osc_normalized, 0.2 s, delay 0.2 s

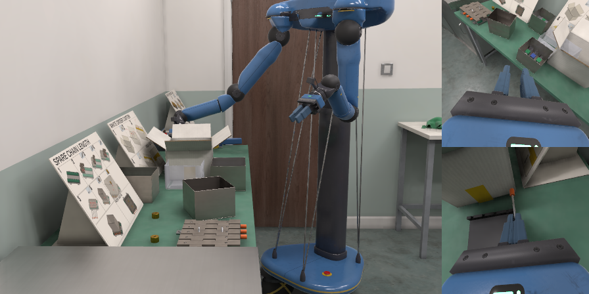R 611 -393 50, 50 58 -64, 75 -66 0, 3. L 484 287 265, 82 -8 -57, -10 -99 0, 25. Base. Camera 1823 1532 512, -60 -78 -19, -79 61 -1

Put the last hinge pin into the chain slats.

[-0.187, 0.057, 0.083, -0.019, 0.012, 0.128, 1.00, 0.000, 0.000, 0.000, 0.000, 0.000, 0.000, 0.47, 0.000, 0.000, 0.000]
